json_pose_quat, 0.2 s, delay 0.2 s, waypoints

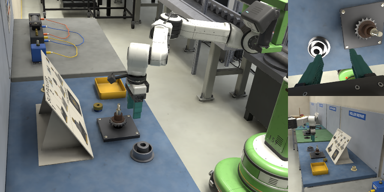R 913 146 157, 0 0 -100, -1 -100 0, 60. Base. Camera 1286 1124 816, -33 -80 -49, -94 34 8
{"arm": {"position": [0.913, 0.146, 0.157], "rotation": [0.001, -1.000, 0.007, -0.002], "gripper": 0.060}, "base": [0.000, 0.000, 0.000]}

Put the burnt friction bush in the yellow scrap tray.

{"arm": {"position": [0.936, 0.060, 0.138], "rotation": [0.000, -1.000, 0.006, 0.001]}}
